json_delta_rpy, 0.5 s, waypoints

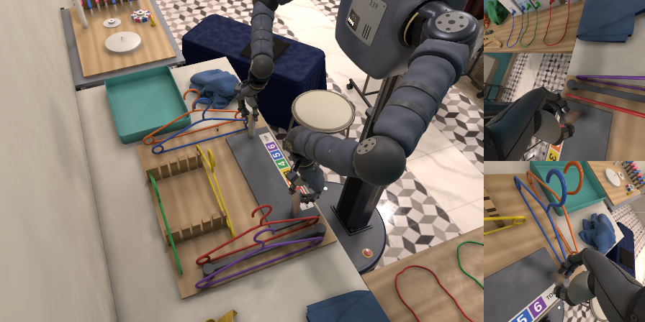R 347 -184 133, -15 34 -93, 39 -84 -37, 23, tips 17 27 125, 24 65 125, 6 65 126, -10 43 56, -22 42 51. L 344 180 133, 28 -25 -93, 70 -61 37, 24, tips 16 -27 125, 24 -67 125, 6 -65 125, -10 -43 56, -22 -42 51. Base. Camera 752 750 1111, -23 -59 -77, -93 37 0

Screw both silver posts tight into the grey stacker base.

{"right": {"position": {"x": -0.2, "y": 0.3, "z": 0.7}, "rotation": {"roll": 0.2, "pitch": 0.3, "yaw": -1.5}, "grip": 0.37, "thumb": {"thumb_x": -0.6, "thumb_y": -5.9, "thumb_z": 0.0}, "index": {"index_x": 0.0, "index_y": 6.9, "index_z": -0.1}, "middle": {"middle_x": 0.0, "middle_y": 6.0, "middle_z": -0.1}, "ring": {"ring_x": 0.0, "ring_y": -2.6, "ring_z": 4.7}, "little": {"little_x": 0.5, "little_y": -1.6, "little_z": 3.1}}, "left": {"position": {"x": -0.5, "y": 1.0, "z": -0.1}, "rotation": {"roll": 0.0, "pitch": -0.1, "yaw": -1.5}, "grip": 0.34, "thumb": {"thumb_x": -0.1, "thumb_y": 4.5, "thumb_z": -0.9}, "index": {"index_x": -0.5, "index_y": -2.5, "index_z": 0.0}, "middle": {"middle_x": 0.0, "middle_y": -5.6, "middle_z": 0.0}, "ring": {"ring_x": -0.3, "ring_y": 0.6, "ring_z": 0.1}, "little": {"little_x": 0.6, "little_y": 0.4, "little_z": 0.8}}, "base": {"forward": 0.1, "left": 0.0, "turn_left": 0.0}}
